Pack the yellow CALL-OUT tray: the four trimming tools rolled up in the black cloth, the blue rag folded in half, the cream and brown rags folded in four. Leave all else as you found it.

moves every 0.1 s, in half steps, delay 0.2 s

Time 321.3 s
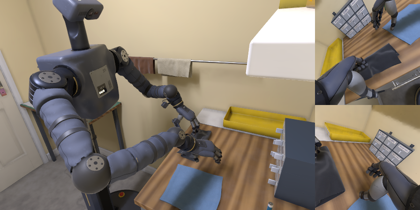C526 R543644405513596523599485505060t515510625i521584625m504584625r487585622l472588610e456587336 L529644460491600504413490548084t515503625i521404625m504404625r487403622l473405607e479615540

R496502501497524511500i500504500m500504500r500504500l500503499 L490500509
R494502502497524511500t500496500i500504500m500504500r500504500l500503499 L490500509502498501500
R494502500496524509500t500496500i500504500m500504500r501504500l500504499 L490500509i500499500
R494500500496526509500t500496500i500503500m500503500r501504500 L492500508
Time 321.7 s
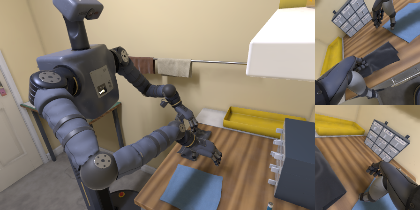C526 R543645405508598519599494486070t515505625i521589625m504589625r487590622l472591608e459589340 L527644462491599505412490547084t515503625i521404625m504404625r487403622l473405607e477615542

R493500498496526509500t500496500i500504500m500504500r500504500l500503499 L492500508
R491500498496526507500t500497500r500503500l500502499e517500516 L490500509501500502500
R491500498493526506500t500496500i500504500m500504500r500504500l500503498 L490502511501498502500
R489496499493524506500i500503500m500503500 L492502510
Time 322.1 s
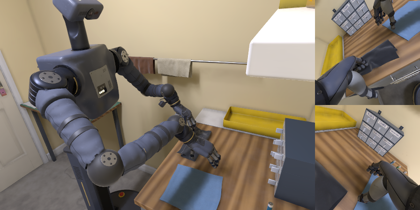C526 R541645405505599515594500467079t514500625i521594626m504594626r488595622l472595607e461591344 L525644464490599506412489546085t515503625i521403625m504404625r487403622l473405607e476614543

R489496497493526506500t501496500i500504500m500505500r500504500l499505498 L492500508
R489496497493526504500 L490500509501500502500
R486496495493526504500t500496500i500504500m500504500r500504500l499506497 L490500509
R486492495492524502500 L490500509501498502500
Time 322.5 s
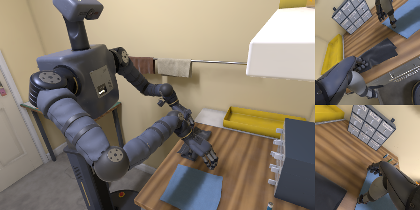C526 R539644404504599509586502449089t515495625i521599625m504599626r488599622l472597606e464591348 L523644466489599506412488546085t515503625i521403625m504404625r487403622l473405607e475614545

R486490495490524503500t500496499i500503499m500504499r500504500l500504498 L490500509
R484490496490526501500 L492500508
R484490494489526499500t500496499i500504499m500504500r500504500l500504498 L492500508
R482488494491524498500e513498517 L490500511502498501500
